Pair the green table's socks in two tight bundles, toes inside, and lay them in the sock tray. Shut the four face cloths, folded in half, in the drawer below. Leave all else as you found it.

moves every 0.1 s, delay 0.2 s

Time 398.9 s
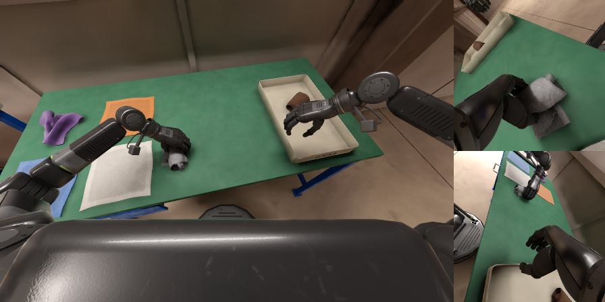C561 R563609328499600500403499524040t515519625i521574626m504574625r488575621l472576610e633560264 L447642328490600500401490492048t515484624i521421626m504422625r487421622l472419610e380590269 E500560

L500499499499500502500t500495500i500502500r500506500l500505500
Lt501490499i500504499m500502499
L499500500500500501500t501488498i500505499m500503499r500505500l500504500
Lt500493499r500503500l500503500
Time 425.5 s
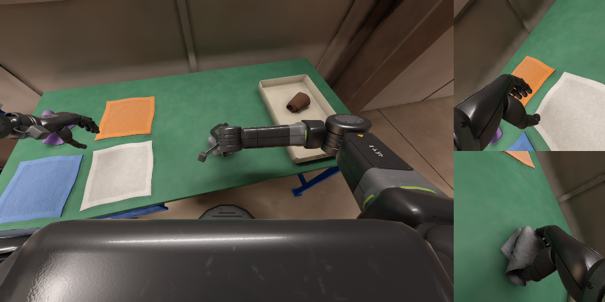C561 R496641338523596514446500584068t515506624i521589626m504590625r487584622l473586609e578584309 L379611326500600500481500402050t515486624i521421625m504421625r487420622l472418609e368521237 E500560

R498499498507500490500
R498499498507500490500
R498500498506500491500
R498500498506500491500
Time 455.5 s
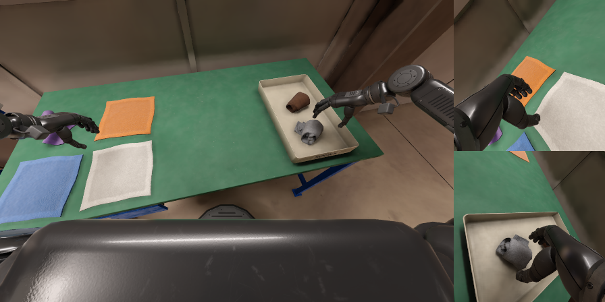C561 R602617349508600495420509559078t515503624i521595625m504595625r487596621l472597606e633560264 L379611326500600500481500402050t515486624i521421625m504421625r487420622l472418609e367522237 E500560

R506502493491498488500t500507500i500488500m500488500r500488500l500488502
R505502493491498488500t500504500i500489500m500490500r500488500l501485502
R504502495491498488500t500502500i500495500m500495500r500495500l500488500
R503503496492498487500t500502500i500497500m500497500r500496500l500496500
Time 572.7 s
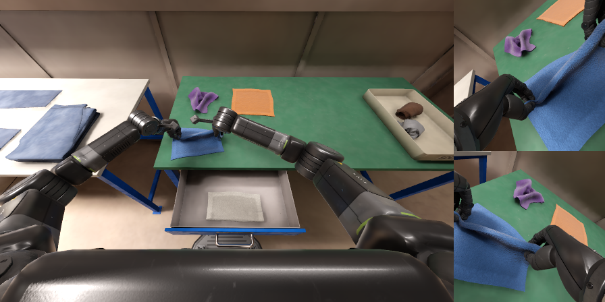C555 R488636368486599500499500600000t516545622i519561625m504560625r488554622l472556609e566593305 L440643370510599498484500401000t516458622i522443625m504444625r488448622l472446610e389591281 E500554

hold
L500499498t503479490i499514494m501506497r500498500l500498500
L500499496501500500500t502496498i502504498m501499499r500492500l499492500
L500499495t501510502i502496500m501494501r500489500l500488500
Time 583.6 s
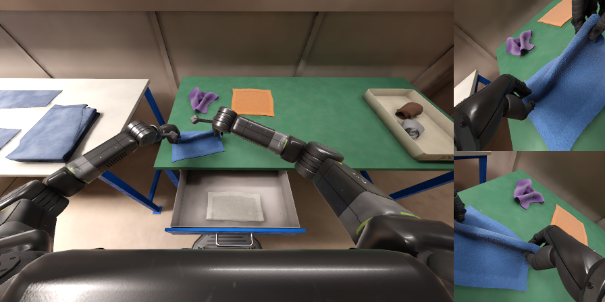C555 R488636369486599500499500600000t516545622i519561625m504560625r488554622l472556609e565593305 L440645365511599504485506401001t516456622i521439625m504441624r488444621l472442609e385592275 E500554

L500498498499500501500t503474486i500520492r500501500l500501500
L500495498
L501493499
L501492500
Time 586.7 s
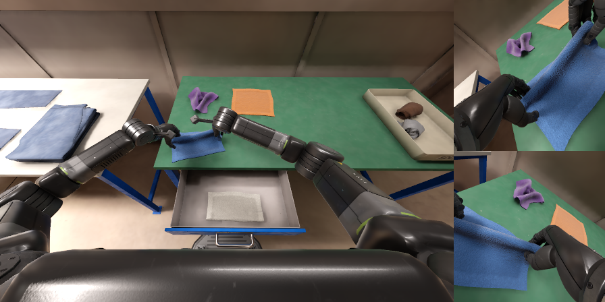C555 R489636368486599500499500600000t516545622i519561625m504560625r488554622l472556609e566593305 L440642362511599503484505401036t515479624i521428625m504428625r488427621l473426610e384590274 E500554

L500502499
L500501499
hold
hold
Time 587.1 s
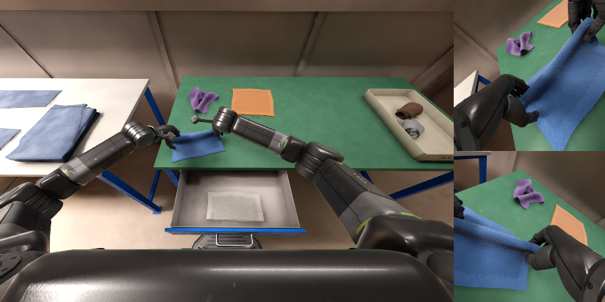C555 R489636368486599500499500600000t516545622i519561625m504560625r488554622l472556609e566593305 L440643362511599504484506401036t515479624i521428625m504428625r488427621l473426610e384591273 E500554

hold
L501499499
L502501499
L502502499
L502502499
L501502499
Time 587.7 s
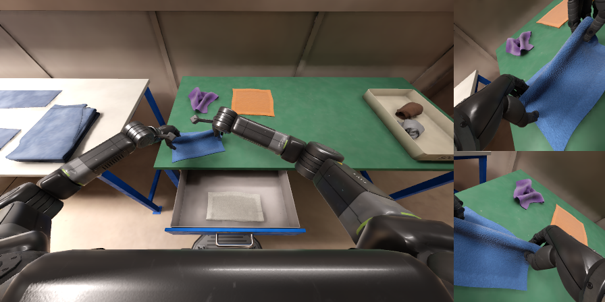C555 R489636368486599500499500600000t516545622i519561625m504560625r488554622l472556609e566593305 L440644362511599504484506401036t515479624i521428625m504428625r488427621l473426610e384591273 E500554

L501503499
hold
L501502499
Lm500499500
Lt500499500
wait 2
Lt500497500i500501500m500501500r500504500l500504500
L501502498t501490498i500505499m500503499r500506500l500506500
L501502497t502480496i500510498m500505499
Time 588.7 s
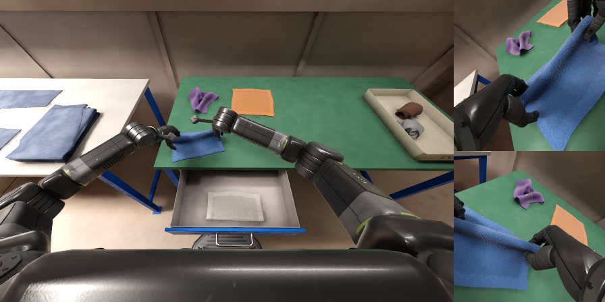C555 R488636369486599500499500600000t516545622i519561625m504560625r488554622l472556609e566593305 L440644362511599504484505401036t515479624i521428625m504428625r488428621l473426610e384592273 E500554

Lt503472491i500515496m500508498r500503500
L501501497t502474490i499515496m500509498r500503500l500503500
L500500496t501484493i499511497m500508498r500504500l500504500
L500501496t501487495m500506499r500504500l500505500
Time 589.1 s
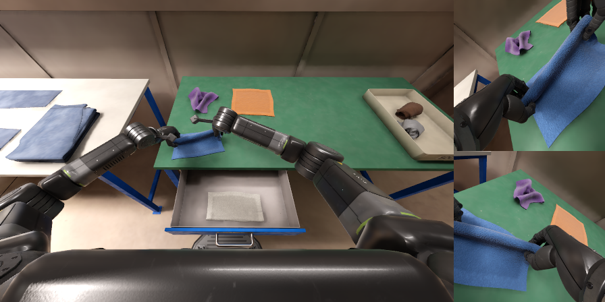C555 R488636369486599500499500600000t516545622i519561625m504560625r488554622l472556609e566593305 L440645362511599504484506401006t517457619i521438623m504435623r488434621l473431610e384592273 E500554

Lt501488495i500511497r500504500l500504500
L501501497t502485493i500513496m500505499r500503500l500503500
L501502496t501486494m500505499r500503500l500503500
Lt502482492i500515496m501506499
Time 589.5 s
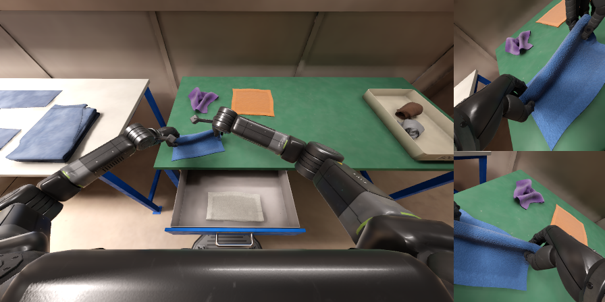C555 R488636368486599500499500600000t516545622i519561625m504560625r488554622l472556609e566593305 L440645361511599504484506401003t517457620i520438624m504439623r488439621l472437610e383592272 E500554

L501502496t502481491i500516495m501507498r500502500
L501502496t502480490i499518494m501507498r500502500l500502500
L500503495t502479490m500508498r500502500
L500503495r500502500l500502500
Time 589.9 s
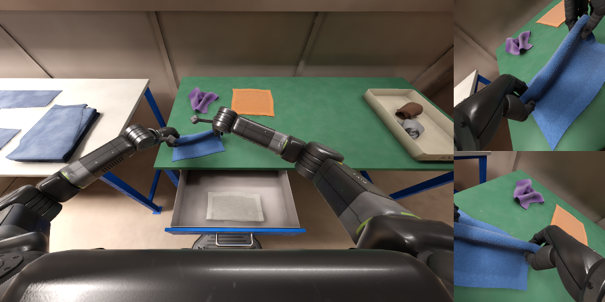C555 R488636369486599500499500600000t516545622i519561625m504560625r488554622l472556609e566593305 L440645361511599505484506401002t517456620i522438625m504440624r488442621l472440610e383592272 E500554

Lt502478489i499519493
L500503496m500508497r500502500l500502500
Li500520493
L500503497499499501500t503478488m501509497
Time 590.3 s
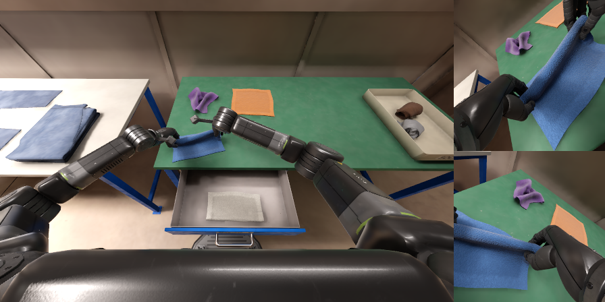C555 R488636369486599500499500600000t516545622i519561625m504560625r488554622l472556609e565593305 L440645360511599505484507402002t517456621i520438625m504441624r488444621l472442610e383592271 E500554

Lt503477488r500501500
Li499520492r500501500l500501500
hold
Lt502476488r500501500
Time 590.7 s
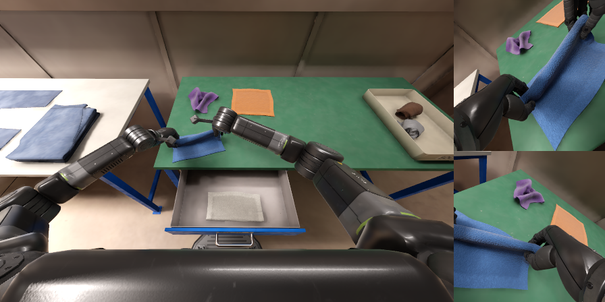C555 R488636369486599500499500600000t516545622i519561625m504560625r488554622l472556609e565593305 L440645360511599505485507401001t517457621i522439625m505442624r488445621l472444610e383592271 E500554

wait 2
R501498499500497500500 L500497498498498499500i498521492m500509496
R501496499500494500500 L500490500497496499500r500501500
R502492499500490500500 L499479502496493498500l500501500
R503488498500488500500 L500470503496490498500t503476487
R504485496500488500500 L500465502496490498500m500509497
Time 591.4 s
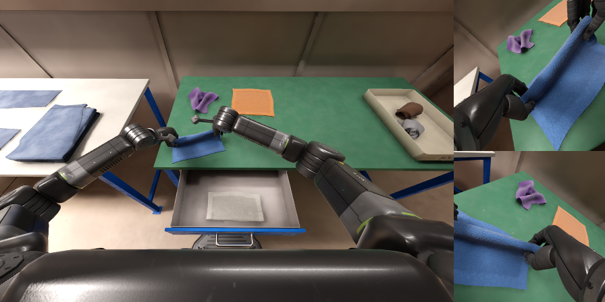C555 R488635368486599499494500600000t516545622i519561625m504560625r488554622l472556609e566593305 L440643360512599503488504401001t517457621i520439626m505442624r488446621l472444610e383592271 E500554

R504481494500490500500 L501464501497492499500t503475487
R507473492 L504463500498497499500
R509466490500501500500 L508462498499502500500i500522492m500510496r500501500
R513466489500504500500 L512467497499504500500l500501500
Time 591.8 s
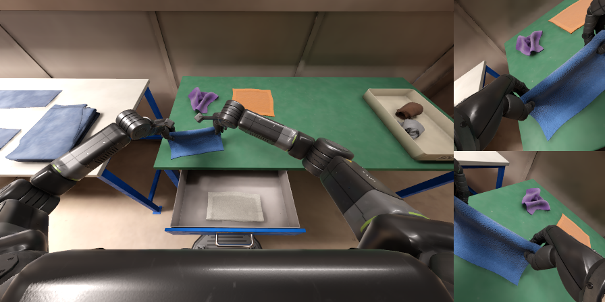C555 R489630367487599497480500598000t516545622i519561625m504560625r488554622l472556609e570591306 L440631360514599500500500400001t516457622i520439626m504442625r488447622l472445610e383589274 E500554

R515474486500505500500 L514475496500505500500t503474487
R519485484e519495498 L518485493500504500500t503473486i500522491m501510496r500501500
R521492482500503500500 L520492490l501501500
R524496479 L524496485500502500500r500501500
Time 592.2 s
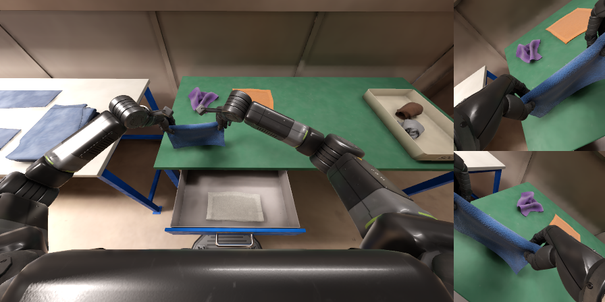C555 R494619363486599498484499599000t516545622i519561625m504560625r488554622l472556609e575587307 L444620359514599498495499400001t516457622i519439626m504443625r488447622l472446610e383586278 E500554

R526497477499502500500 L526497481
R529497474 L528498477500502500500
R530498473499502500500 L529498474e506504504
R531498473 L530498473500502500500
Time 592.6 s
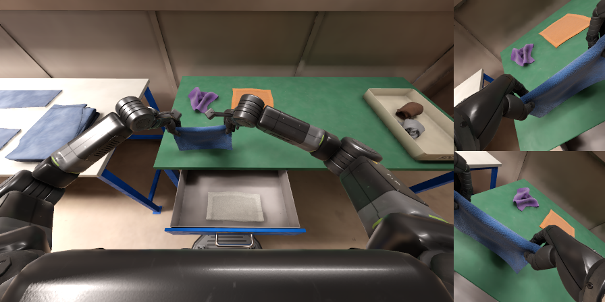C555 R503617355486599498487500599000t516545622i519561625m504560625r488554622l472556609e584587304 L453618354514599498492499400001t515457622i515440626m504443625r488448622l473447610e385587279 E500554

R531499473500502500500 L530497473
R529499473 L529499474500501500500
R528500472501501500500 L528499473500501500500
R528501470 L527501471501501500500
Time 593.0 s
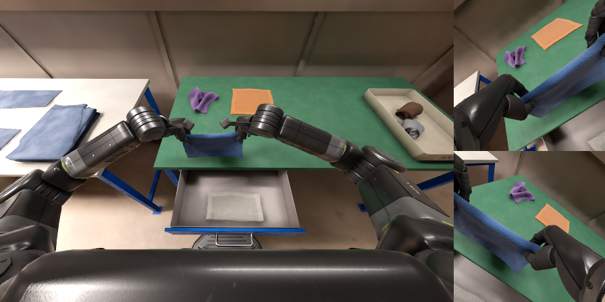C555 R514617345486599499489500599000t516545622i519561625m504560625r488554622l472556609e595588297 L463618344514599498490500400001t515457622i516440626m504443625r488448622l473447610e387589281 E500554

R529502468502501500500e532496474 L528502469502501500500
R528503467502501500500e533494472 L528504468503501501500
R528505467503500500500 L528505468
R524507469502500500500m500491496 L524506470502500500500
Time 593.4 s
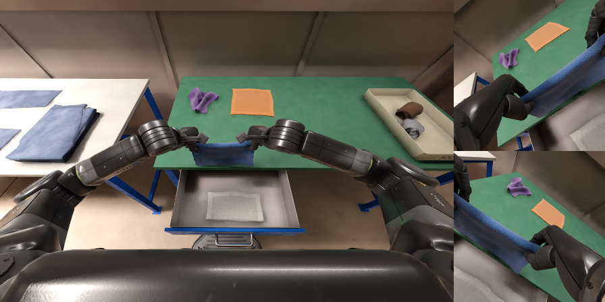C555 R524618334486599501490497599000t516545622i519561625m504560625r488554622l472556609e607588288 L474619333514599500489502401001t515457622i516440626m504443625r488448622l473447610e392594283 E500554

R520509473502500500500 L520508474503500500500
R513511481504500500500 L512511480505500500500
R507515487506500499500 L506516486506501500500
R502524492509501500500 L502525492508500500500
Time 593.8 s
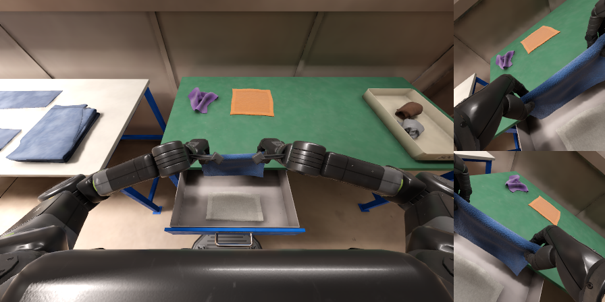C555 R533621323486599505490494599000t516545622i519561625m503560625r488554622l472556609e617587277 L483621323514599504489506401001t515457622i516440626m504443626r488448622l473447610e398600283 E500554

R500532494511501500500 L500533494511500500500e492511476
R500537495513500500500 L499537495513500500500m500510495
R500536496514500500500 L499536496514500500500
R500534498514500500500 L499533498514500500500i504523491
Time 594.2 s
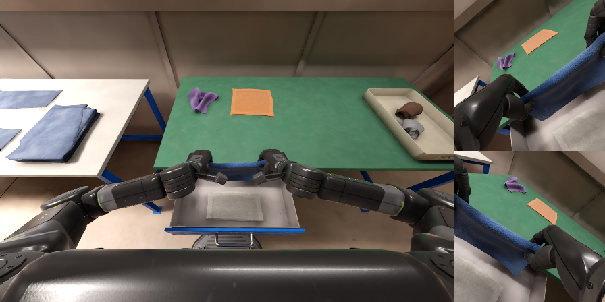C555 R534630320486598517491482598000t516546621i519561625m503560625r488554622l472556609e620590268 L484632320514598516489517402001t515457622i516439626m504443626r488449622l473447610e398605277 E500554

R500531499514500500500e497515481 L499531500514500500500
R500528501515500500500e495515484 L499529502515500500500t504473486r500501500
R499526502514500500500e494515485 L499527502514500499500l500501500
R499522503512500500500e493514488 L499522502512500499500m501511495
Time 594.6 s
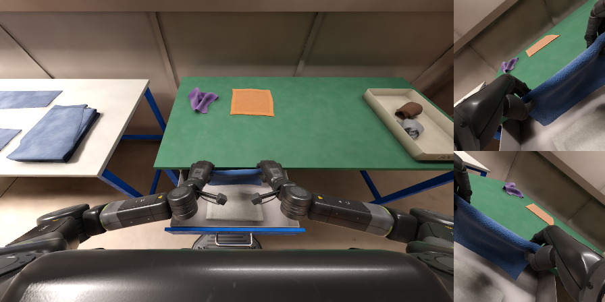C555 R534643320486593534490464593000t516546621i519561626m503560625r488554622l472556609e619597260 L484644320514593533489535407000t517457622i523440626m503443626r488449622l473447610e396610267 E500554

R500515503509500500500 L499515502509500500500
R500508502506500500500 L500508502505500500500
Lt503473486
hold
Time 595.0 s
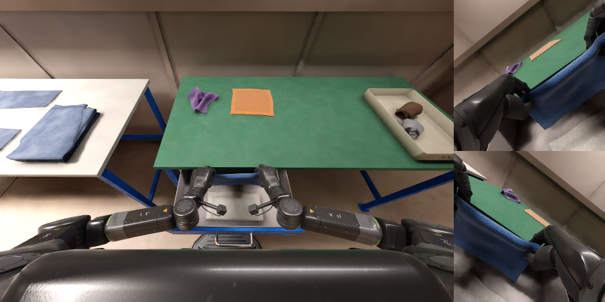C555 R534650322486587548490451587000t516546621i519561626m503560625r488554622l472556609e617602255 L484651322514587546489548413000t517456622i524440626m503443626r488449622l473448610e396613261 E500554

hold
Lr500501500
L499500501
R499500502 L498501502
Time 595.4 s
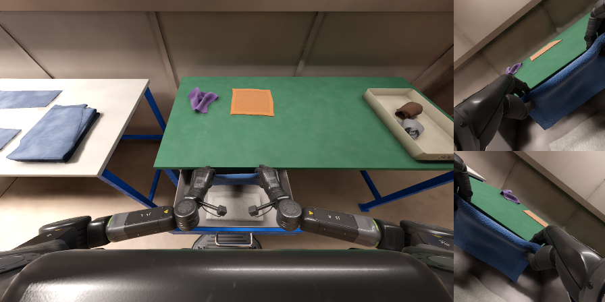C555 R534651322486586549490450586000t516546621i519561626m503560625r488554622l472556609e617602254 L484651322514587547489549413000t516456622i524440626m503443626r488449622l473448610e397613261 E500554

hold
hold
hold
hold
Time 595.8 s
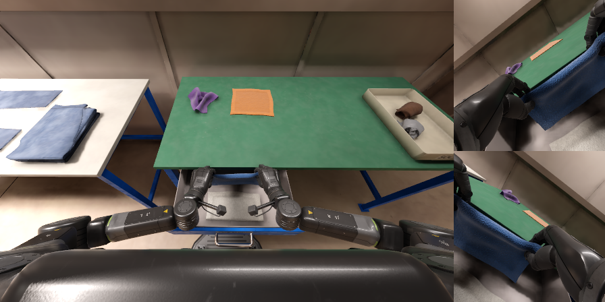C555 R534651322486586549490450586000t516546621i519561626m503560625r488554622l472556609e616602255 L483652322514587547489549413000t516456622i524440626m503443626r488450622l473448610e396613261 E500554

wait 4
R500501499 L499501499
R500503497499500500500 L499502497
R500505496 L499504496
R500505496 L499504496
R500504496 L500504497
R500504496 L500503497
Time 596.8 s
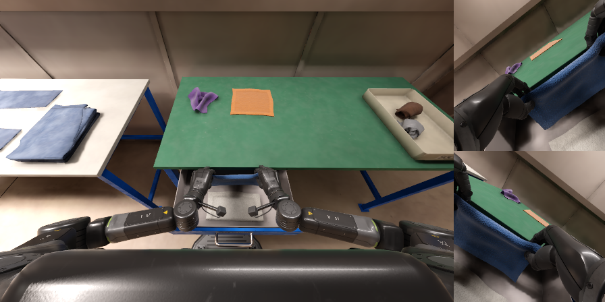C555 R534652321486587548490451586000t516546621i519561626m503560625r488554622l472556609e616603254 L483653321514587547489549413000t516456622i524440626m503443626r488450622l473448610e396613260 E500554

R500504496499500499500 L500503496
R500505496 L499503496
R499504496 L499503496
R500504496499501500500 L499504496
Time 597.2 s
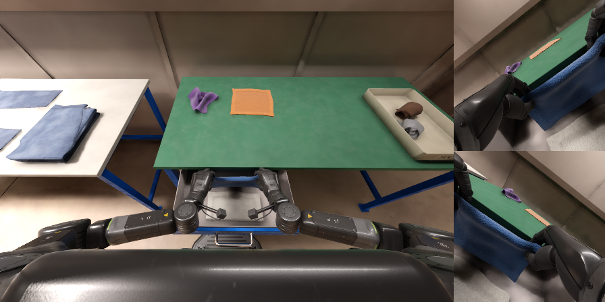C555 R534654319486587548490451587000t516546621i519561626m503560625r488554622l472556609e616603253 L483654320514587547489549413000t516456622i524440626m503443626r488450622l473448610e396614259 E500554

R500504496 L499504496
R500504496499500500500 L499504496
R500504495498500500500 L500503496499500500500
R500503495498500500500 L500503496498500500500
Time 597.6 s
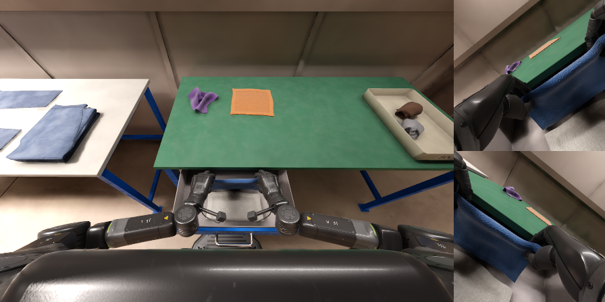C555 R534655318487587547491452587000t516546621i519561626m503560625r488554622l472556609e616604252 L483656318514587547489549413000t516456622i524440626m503443626r488450622l473448610e396614258 E500554

R500503495498500500500 L500502496497500500500e499498502
R500503496498500500500 L499503496497500500500
R500503496497500500500 L499503496
R500503496 L499503495498500500500
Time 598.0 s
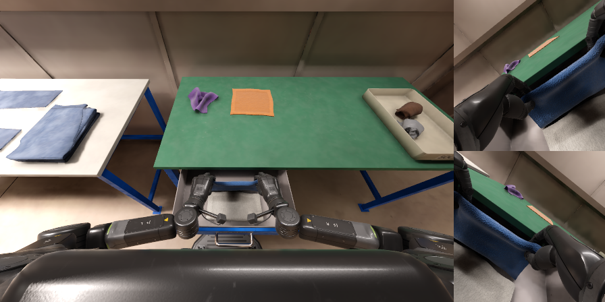C555 R533657315487588545490454588000t516546621i519561626m503560625r488554622l472556609e616604252 L483657316514588545489547412000t516456622i524440626m503443626r488450622l473448610e396614257 E500554

R500503496498500500500 L500503495497500500500
R500503496498500500500 L500503495
R500503496497500500500 L500503496497500500500
R500503495497500500500 L499503496
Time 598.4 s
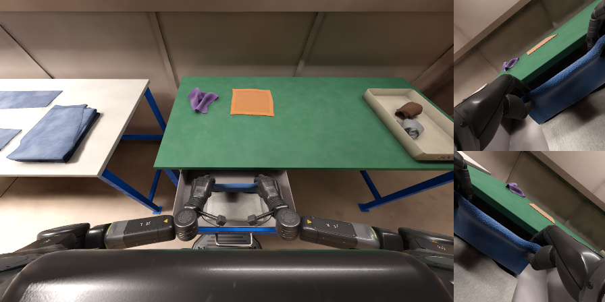C555 R533658314487590542490456589000t516546621i519561626m503560625r488554622l472556609e616604251 L483658314514589542489544411000t516456622i524440626m503443626r488450622l473448610e396614257 E500554

R500503495497500500500 L499503496497500500500
R500503495497500500500 L499504495497500500500
R500503496 L500504496497500500500
R500503496498500500500 L500504496i496523491
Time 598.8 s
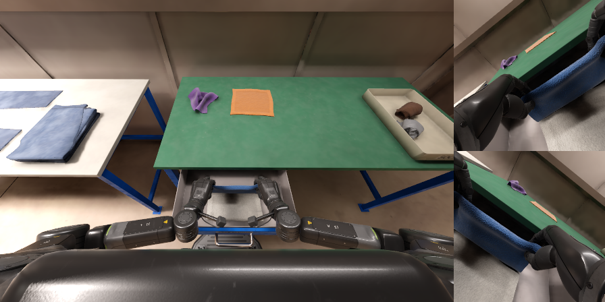C555 R533660312486591539490460591000t516546621i519561626m503560625r488554622l472556609e616604251 L483660312514591540489541410000t516456622i524440626m503443626r488450622l473448610e396614256 E500554

R500504496497500500500 L500503496498500500500
R500504496497500500500 L499504496497500500500t503473485l500501500
R500504497497500499500 L499504497497500500500t503472485i490516493m502512494r500501500
R501504497497500499500 L499504497497500500500
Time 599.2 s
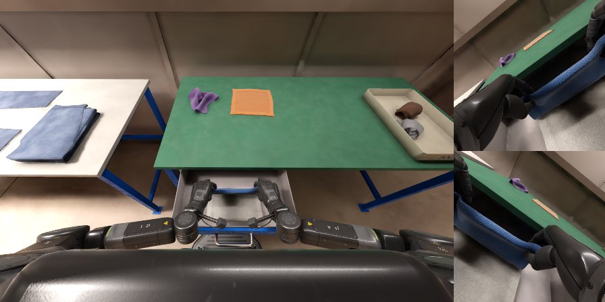C555 R533661310486592536490462592000t516546621i519561626m503560625r488554622l472556609e616604250 L483661310514592537489539408000t517456622i530446625m503443626r488450622l473448610e396614256 E500554

R501504497497500500500 L499504497497500501500i491517492
R501505497497501500500 L498504497497500501500i493519491m500512495
R501505497497501500500 L498505497497500500500i494520491
R501504497 L498505497497500500500
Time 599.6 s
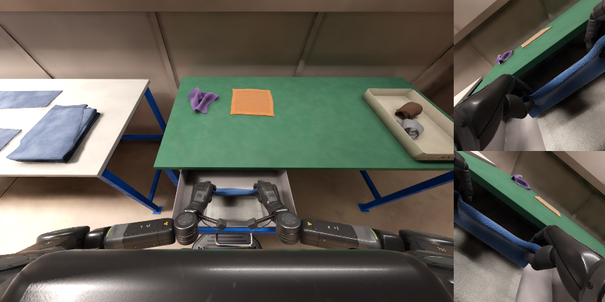C555 R533663308486594533490466593000t516546621i519561626m503560625r488554622l472556609e616604250 L484663308514593533489535407000t515454622i525443626m504443626r488451622l473449610e396615255 E500554

R502504497497500499500e501498503 L498505497497500500500i499522490
R502505497497500499500e501498504 L497504497497500501500
R502505498497500500500 L497505497497500501500
R502505497497500500500 L497505497497500501500
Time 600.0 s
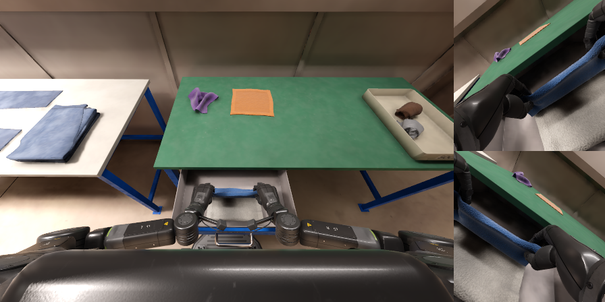C555 R533665306486595530490469595000t516546621i519561626m503560625r488554622l472556609e616605250 L484665307515594530488531406000t512454622i519442626m502443626r488451622l473449610e396615255 E500554

R502504497497500500500 L498505497497500500500
R502504497497501499500 L498504497497499500500
R502504497497501499500 L498505497497499500500e499498503
R501505497496500499500 L498505497497500501500e499498503
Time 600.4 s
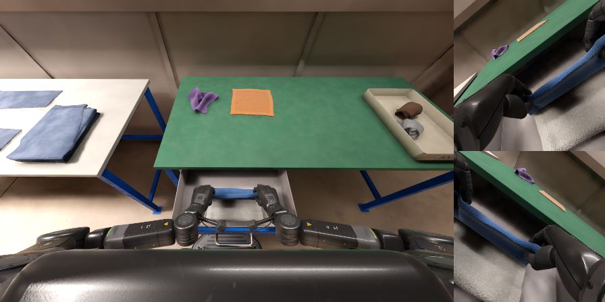C555 R533667304486596526490473596000t516546621i519561626m503560625r488554622l472556609e616604251 L484667305515595526488528405000t513455622i521442626m502443626r488451622l473449610e396615255 E500554

R502505497496500500500 L497505497496500501500
R502505498497500500500 L497505498496500501500
R502504497497501500500 L497504498497499500500
R501505497497500499500 L498505498497500500500
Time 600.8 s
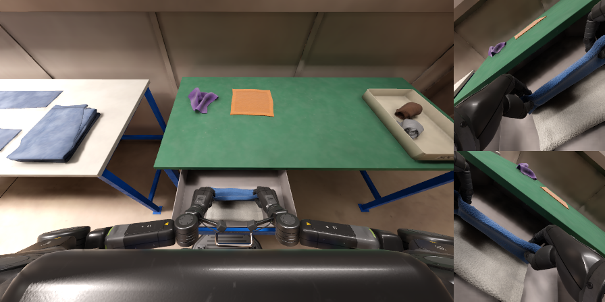C555 R533669303486597521490477597000t516546621i519561626m503560625r488554622l472556609e616604251 L484669303514596522488524404000t513455622i521442626m502443626r488451622l473449610e396615255 E500554

R501504498497500499500 L498504498497500500500
hold
hold
hold
